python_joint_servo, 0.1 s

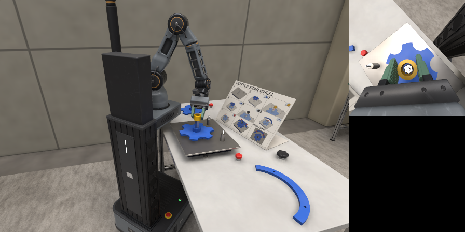R joints 68 18 143 -67 49 -26, 34 -289 168, -68 -19 -71, -28 96 1, 41. Torso joints 578. Base. Camera -823 -687 607, 76 48 -42, 54 -84 0
arm.servo_j([1.191, 0.311, 2.503, -1.165, 0.863, -0.452])
arm.gripper.move(0.041)
torso.move(0.578)
base.move(0.000, 0.000, 0.000)

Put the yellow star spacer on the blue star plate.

arm.servo_j([1.191, 0.380, 2.498, -1.221, 0.837, -0.368])
arm.gripper.move(0.031)
